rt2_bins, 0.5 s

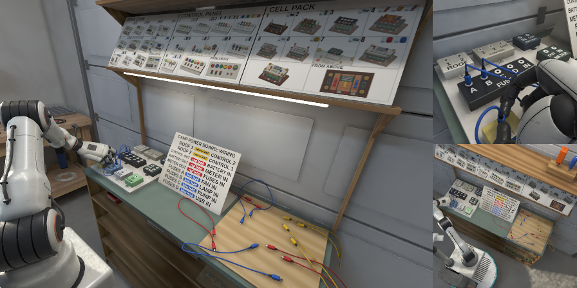R 549 559 54, 45 33 -83, 60 -80 1, 0, tips 25 52 154, 32 78 156, 9 64 89, -14 61 79, -31 60 71. Base. Camera 11 -547 662, 78 48 -40, 55 -83 6

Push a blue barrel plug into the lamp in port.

0 128 128 120 128 128 128 254 128 128 128 128 128 128 128 128 128 128 128 128 128 128 128 128 128 128
